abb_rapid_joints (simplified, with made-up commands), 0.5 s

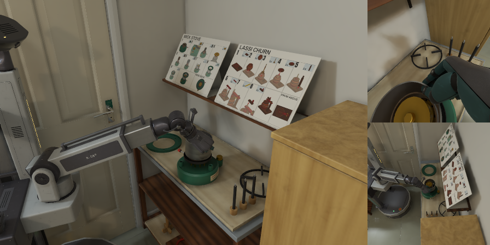R joints 14 107 95 9 -68 59, 735 -98 201, 40 57 -72, 56 -77 -30, 0, tips 18 41 121, 23 53 121, 8 52 121, -8 28 64, -18 31 56. Torso joints 496. Base. Camera 291 -1097 845, 28 86 -43, 95 -33 -3
MoveAbsJ [13.8,107.5,94.8,9.1,-67.5,59.3], v10, fine, tool0;
g_MoveTo 0.0;
Set_thumb [17.9,40.6,121.2];
Set_index [23.0,53.4,120.8];
Set_middle [7.8,52.4,121.5];
Set_ring [-8.1,28.3,63.5];
Set_little [-17.6,31.0,56.3];
Set_torso [496.3];
Set_base [0.0,0.0,0.0];

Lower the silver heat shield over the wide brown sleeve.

MoveAbsJ [14.1,107.2,96.7,10.0,-67.8,59.3], v20, fine, tool0;
Set_thumb [20.8,70.8,103.1];
Set_index [22.1,45.2,117.4];
Set_middle [4.3,38.2,113.3];
Set_ring [-8.6,28.5,62.4];
Set_little [-16.9,30.9,56.7];
Set_base [0.0,0.1,0.0];
